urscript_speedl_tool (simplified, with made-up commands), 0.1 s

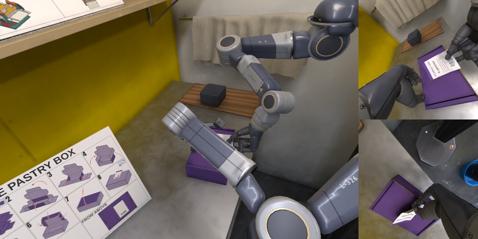R 129 536 532, -84 47 28, 45 88 -15, 0, tips 13 43 124, 24 47 124, 6 64 124, -10 42 57, -22 41 51. L -7 506 501, 0 100 0, -12 0 -99, 30, tips 15 -24 125, 21 -70 125, 4 -69 126, -12 -71 122, -27 -72 109. Base. Camera 640, -7 61 79, 99 12 0

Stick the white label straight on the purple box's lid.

right: speedl(in_tool([0.002, -0.045, 0.009, 0.00, 0.00, 0.00]), a=5)
right: rq_move(255)
right: set_thumb([0.000, 0.000, 0.000])
right: set_index([0.000, 0.000, 0.000])
right: set_middle([0.000, 0.000, 0.000])
right: set_ring([0.000, 0.000, 0.000])
right: set_little([0.000, 0.000, 0.000])
left: speedl(in_tool([0.000, 0.000, 0.000, 0.00, 0.00, 0.00]), a=5)
left: rq_move(174)
left: set_thumb([0.000, 0.000, 0.000])
left: set_index([0.000, 0.000, 0.000])
left: set_middle([0.000, 0.000, 0.000])
left: set_ring([0.000, 0.000, 0.000])
left: set_little([0.000, 0.000, 0.000])
set_base([0.000, 0.000, 0.00])
